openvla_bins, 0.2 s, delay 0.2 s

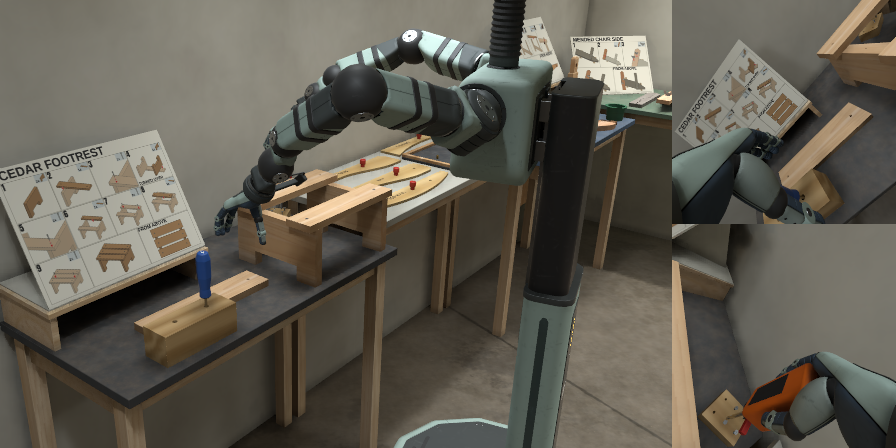R -157 -192 2083, -5 94 35, -98 -10 14, 36, tips 9 15 104, 18 62 105, 4 64 105, -9 66 102. L -193 22 1554, -2 92 39, 83 23 -50, 81, tips 12 11 103, 17 -90 104, 3 -90 105, -11 -90 102. Base. Camera 832, 2 -92 -38

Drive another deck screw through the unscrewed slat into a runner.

128 128 129 128 128 128 66 128 128 128 128 128 128 128 128 128 128 128 128 128 128 128 128 128 128 255 128 128 128 128 128 128 128 128 128 128 128 128 128 128 128
